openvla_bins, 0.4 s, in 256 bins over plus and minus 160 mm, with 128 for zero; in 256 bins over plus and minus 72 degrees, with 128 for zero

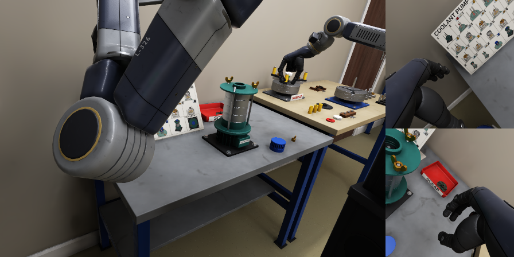R 379 -193 975, -9 90 43, -69 -37 63, 27, tips 15 26 125, 24 68 125, 7 68 125, -10 40 65, -21 39 59. L -174 -130 592, -8 90 44, 41 43 -81, 96, tips 15 12 123, 21 -106 124, 4 -106 125, -13 -107 122, -28 -104 102. Base. Camera 491, 8 -90 -43

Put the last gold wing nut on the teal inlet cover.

180 175 152 128 124 127 71 128 128 128 128 128 128 128 128 128 128 128 128 128 128 128 128 128 128 128 128 128 255 128 128 128 128 128 128 128 128 128 128 128 128 128 128 128 128 128 128
